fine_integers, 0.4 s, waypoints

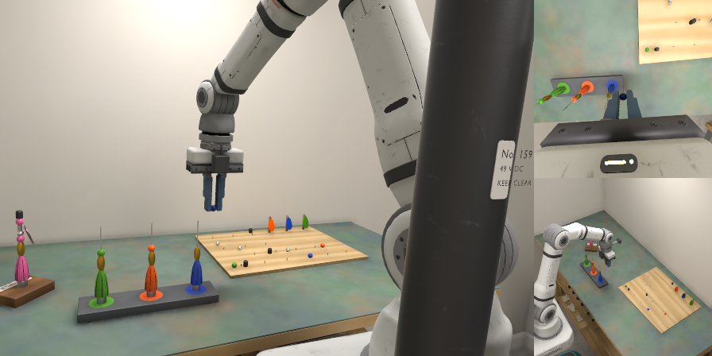R 525 162 191, 5 0 -100, 9 -100 1, 12. Base. Camera -245 342 376, 92 -36 -15, -35 -93 6
52537,16242,19114,31329,1395,705,1243,0,0,0

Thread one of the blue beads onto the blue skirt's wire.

48924,20077,19278,31371,1405,625,8,23,2,-1
